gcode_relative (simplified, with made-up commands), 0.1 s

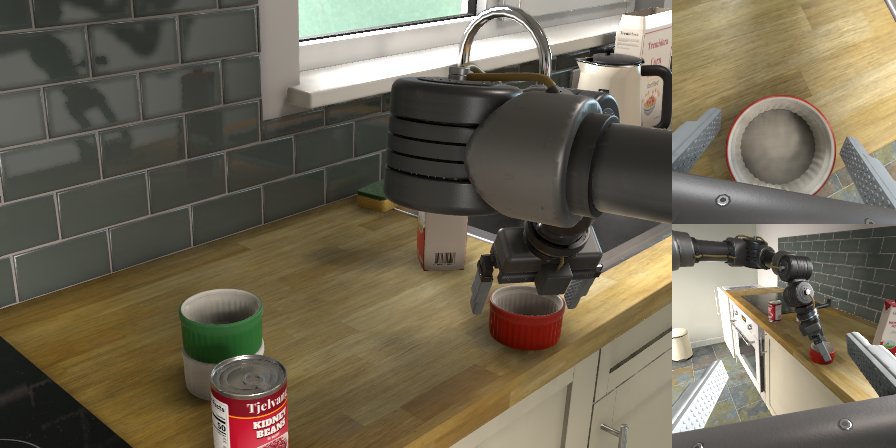R 454 -94 255, 2 100 -7, 97 0 26, 110. L 613 300 43, 51 -6 -86, -13 -99 0, 110. Camera -231 764 508, 90 -24 -36, -26 -97 0

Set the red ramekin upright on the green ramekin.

T2 G91 G1 X0.3 Y-0.7 Z-1.1
